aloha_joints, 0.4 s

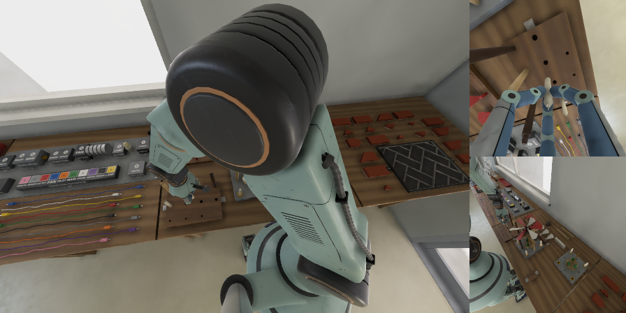R joints -53 29 118 -6 30 -68, 254 352 139, 0 1 -100, -59 80 1, 6, tips 0 -11 145, 10 6 144, -9 5 145. Torso joints 318. Base. Camera 35 200 754, 51 -7 -86, -15 -99 0
[-0.932, 0.499, 2.060, -0.105, 0.532, -1.186, 0.04, 0.000, -0.011, 0.145, 0.010, 0.006, 0.144, -0.009, 0.005, 0.145, 0.318, 0.000, 0.000, 0.000]

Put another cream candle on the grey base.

[-0.804, 0.229, 2.196, -0.086, 0.665, -1.191, 0.16, 0.000, 0.013, 0.129, -0.020, -0.012, 0.119, 0.020, -0.011, 0.120, 0.318, 0.000, 0.000, 0.000]
